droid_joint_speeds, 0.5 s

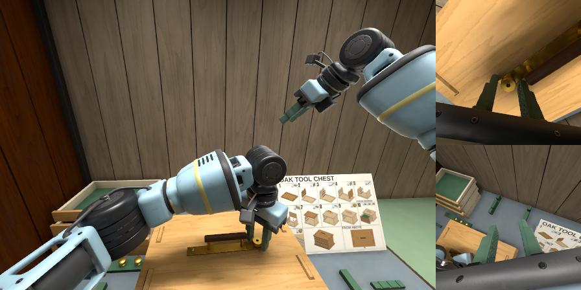R joints 118 12 -48 45 78 -89 -15, 662 -103 533, 46 51 -72, 75 -67 0, 34. L joints 100 4 -72 76 82 -106 -145, 485 -26 252, 0 0 -100, 59 81 0, 33. Torso joints 492. Base. Head 10 19. Camera 140 16 618, 93 16 -32, 17 -99 0

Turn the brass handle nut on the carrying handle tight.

[0.00, 0.00, 0.00, 0.00, 0.00, 0.00, 0.00, 0.69, 0.19, 0.04, -0.18, 0.01, 0.22, 0.14, 1.82, 0.70, -0.001, 0.000, 0.000, 0.000, 0.00, 0.00]
